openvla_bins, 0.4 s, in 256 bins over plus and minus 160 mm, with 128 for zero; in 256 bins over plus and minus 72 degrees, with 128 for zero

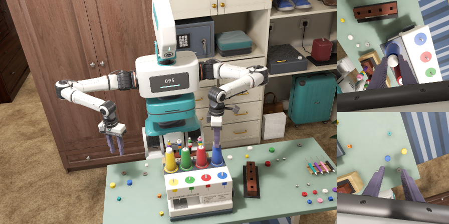R -259 200 1666, 9 84 53, -91 -15 39, 44. L 227 143 1533, 8 84 54, -15 54 -82, 29. Base. Camera 1270, -9 -84 -54

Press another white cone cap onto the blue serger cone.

128 128 128 128 128 128 88 126 116 120 128 128 128 39 128 128 128
